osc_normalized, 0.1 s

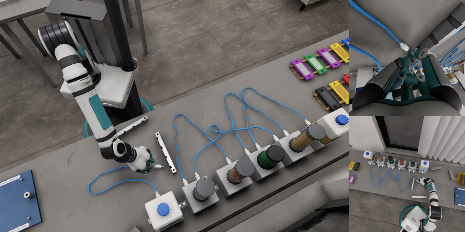R 415 430 61, -11 48 -87, -21 84 50, 26, tips 0 25 104, 15 -5 146, -16 -19 77, 3 -12 122, -15 -5 146. Base. Camera 654 578 1097, -43 -9 -90, -20 98 0

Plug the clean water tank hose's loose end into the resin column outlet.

[0.003, -0.001, -0.035, 0.004, 0.006, -0.020, 0.60, 0.000, 0.000, 0.000, 0.000, 0.000, 0.000, 0.000, 0.000, 0.000, 0.000, 0.000, 0.000, 0.000, 0.000, 0.000, 0.000, 0.000, 0.000]
